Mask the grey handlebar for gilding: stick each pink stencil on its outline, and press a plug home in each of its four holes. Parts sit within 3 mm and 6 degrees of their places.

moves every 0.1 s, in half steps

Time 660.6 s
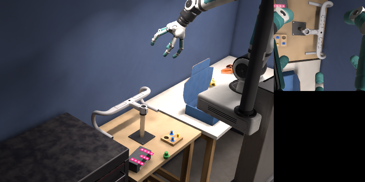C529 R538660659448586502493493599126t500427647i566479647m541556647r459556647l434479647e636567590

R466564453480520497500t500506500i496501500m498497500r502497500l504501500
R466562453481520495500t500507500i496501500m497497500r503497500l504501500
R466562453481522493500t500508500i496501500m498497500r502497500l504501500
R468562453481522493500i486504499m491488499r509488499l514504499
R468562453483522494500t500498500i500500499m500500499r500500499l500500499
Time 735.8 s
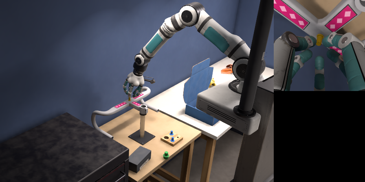C529 R501748695478596517419492441029t500477647i521493647m513518647r487518647l479493646e568611644

R548506438502494500500
R562512422502492500500
R568520416502490499500
R565526417500490500500
R565532419498492500500
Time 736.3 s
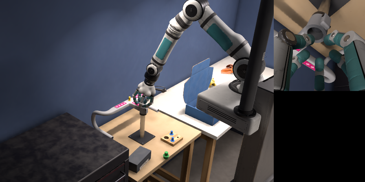C529 R517753674477596516424493435036t500474647i524492647m516521647r485521647l476492646e571603638

R567536419498492500500
R566540421498492500500
R568544424498492501500
R565548425498494501500
R565550427496494499500
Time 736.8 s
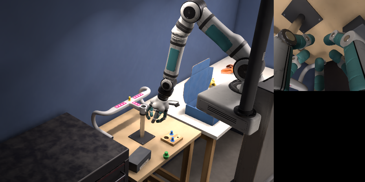C529 R532764655475596514428492431036t500474647i524492647m516521647r485521647l475492646e567604635

R564554429496494499500
R564558431496494501500
R561564435498494501500
R558568438500494502500
R553574443503494505500
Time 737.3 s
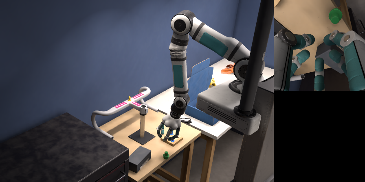C529 R550782636474596510433490427036t500474647i524492647m516521647r485521647l475492646e558619634

R546574454506494508500
R530564470508496510500
R514548485508498510500
R505526495
hold
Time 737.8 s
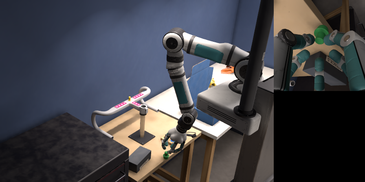C529 R554796630468593515436490424037t500474647i524492647m516521647r485521647l475492646e549639632

R502498500500500502500
hold
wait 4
R500498500
hold
hold
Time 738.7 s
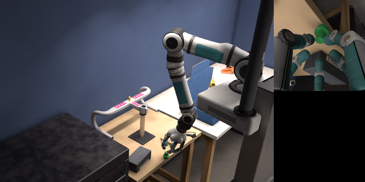C529 R554795630467593514436489424037t500474647i524492647m516521647r485521647l475492646e550639632

hold
R498514501
R493528504
R493534504
R495532505
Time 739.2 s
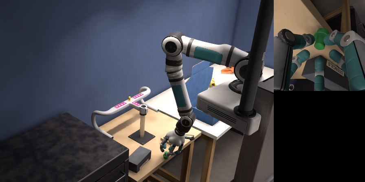C529 R552801631467593514436489424037t500474647i524492647m516521647r485521647l475492646e549644633

R497526503
R500520502
R502510499
hold
hold
R502498500t500502500i497501500m499498500r501498500l501501500
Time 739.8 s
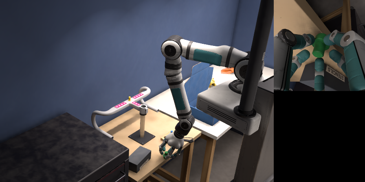C529 R552805631467593514436489424036t500474647i524492647m516521647r485521647l475492646e548649633

Rt500506500i494502500m497496500r503495500l504502500
hold
Rt500506499i494502499m496496499r504495499l505501500
Rt500506499i494502499m496496499r504495499l505501500
Rt500505500i494502500m497496500r503495500l505501500
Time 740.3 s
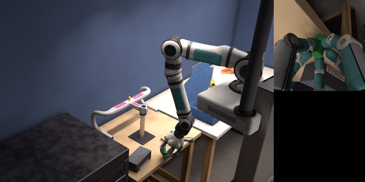C529 R552805631467593514436489424021t500483646i518494648m511516646r489516647l480494647e548648633

Rt500504500i499500499m498496500r500500499l500500499
Rt500504500m498496500r500500499l500500499
Rt500499500m497496500
Rt500499500m497496500
Rt500504498i495502498m498497498r503495498l504501498
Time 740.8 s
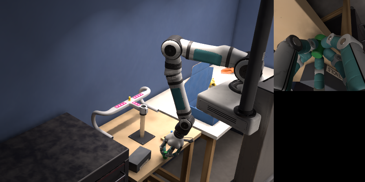C529 R552805631467593514436489424018t500484647i518494647m509512647r488517647l480493647e548648633

Rt500509496i488504494m494492493r507490494l511504494
Rt500513493i482506490m490487489r511485490l517506490
Rt500513493i484505491m489486489r511485490l517506491
Rt500509495i494502496m492491493r506490494l510504495
hold
Ri494502497
hold
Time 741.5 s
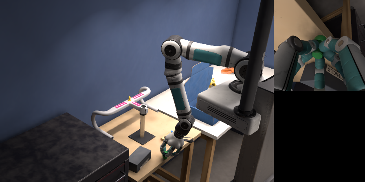C529 R552805631467593514436489424015t500486646i512496644m508511646r490515646l482494645e548648633

hold
R502480500
R501460502500498498500
R493438511500492490500
R487424521498488481500
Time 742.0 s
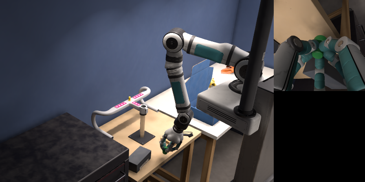C529 R551795633471595513438492422015t500486646i512496644m508511646r490515646l482494645e550639633

R477414536498488481500t500510495i493503495m491491493r506489493l511505494
R469412550500490484500t500511494i491504494m490490492r507487492l512505493
R461412559502492490500t500512493i489504493m489488491r508486491l514506492
R458416564503494495500t500513493i489504493m489488490r509485491l515506492
R457420566503494497500
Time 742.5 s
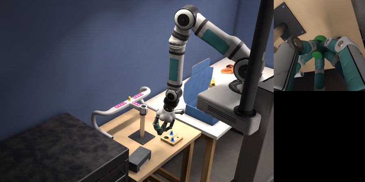C529 R541773647481597513444500417014t500486646i511497644m508511646r490515646l482494645e561612634

R457422568502496499500
R457424568502496500500
R454426569501496502500
R456430570501494502500
R457432568501492502500
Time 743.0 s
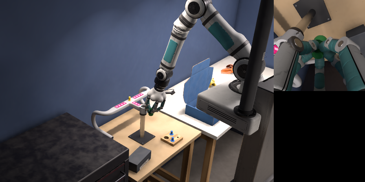C529 R528753666480597513448501414014t500486646i511497644m508511646r490515646l483494646e572599635

R456436572497490503500
R456442572495488505500
R466464556491486504500
R479488536489484502500
R492502517493490502500
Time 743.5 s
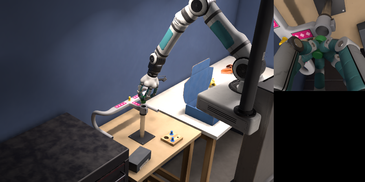C529 R518744680476597504459493409014t500486646i511497644m508511646r490515646l483494646e577598640

R499500504498496501500t500513492i489504493r508484490l514507491
hold
hold
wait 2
R504498501
R506498501
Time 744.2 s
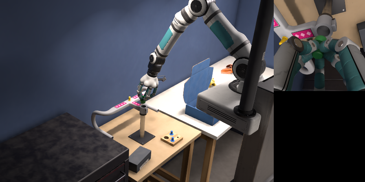C529 R518744680476597503460493409014t500487646i511497644m508511646r490515646l482495645e577598641

hold
Rm489489491
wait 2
R506512499501500502500t500509495i495503497m492493494r506488493l509506495
R509526498503500503500
R509530498504500501500
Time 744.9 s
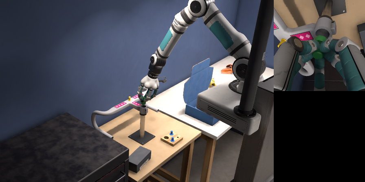C529 R519747680475597504460493409015t500487646i512497644m508512646r490515646l482495646e576600642

R507524498504500501500
R504518499
R502512499
R502510500
R504510499
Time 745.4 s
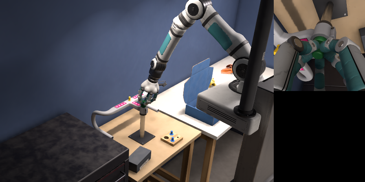C529 R519752680475597506460495409015t500487646i512497644m508512646r489515646l482495646e574603643

R504506499
hold
hold
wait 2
R502506500
R502512500
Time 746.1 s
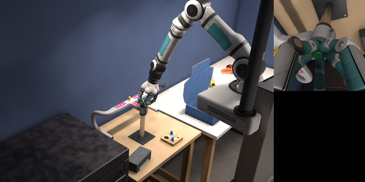C529 R519754680475597506460495409015t500487646i512498644m508512646r489516646l482495646e574604644

R502514500
R500520500t500510494i493502496m490491493r508486492l511507494
R500526500t500511493i491503494m489490492r509484490l513507492
R500530500i488502493m490485490r510485490l516504491
Rt500511494
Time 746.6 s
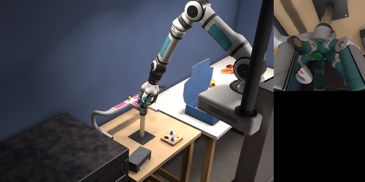C529 R519755680474596506460495409014t500487645i511498643m507512645r490515645l482495645e573606645

hold
Rm491486491
R500526500
hold
R500518500
R502510500
R502502500
R504494499
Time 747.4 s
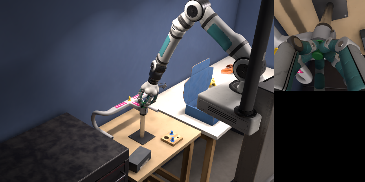C529 R519755680474597506460495409015t500486646i511497643m508511645r490515645l483494645e573605644

R504494499
hold
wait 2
R504498501t500509495i491503495m492490493r508489494l512504494
Rt500503498i497501498m497496498r503496498l504502498
Rt500499500i501500500m501500500r500500499l499500500
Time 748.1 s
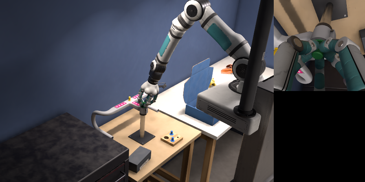C529 R519754680475597506460495409015t500486646i511497644m508512646r489515646l482494646e574605644

Rm501500500r500500499
R502496499t500499500m501500500r500500499
R504492499i501499500m500501500r500500499l500500499
R504484499t500497500i503499500m502502500r498502500l498499500
R506476499t500492500i508497501m505507500r495506500l493498500
